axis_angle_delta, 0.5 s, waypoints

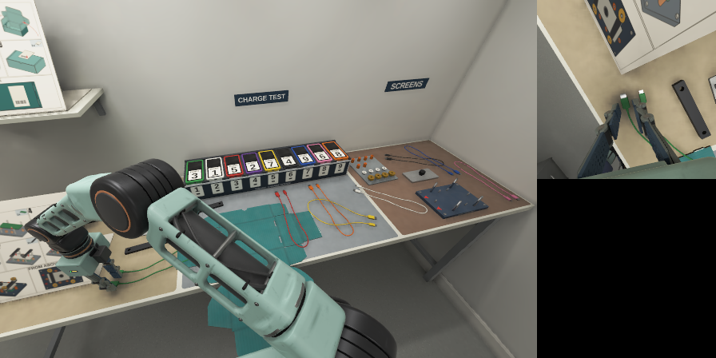R 409 509 30, 0 1 -100, 98 -20 0, 27. Base. Camera 2 114 699, 73 -19 -65, -25 -97 0

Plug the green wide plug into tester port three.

position: 0.0 0.0 -1.1; rotation: 0.62 -0.74 0.27 0.2
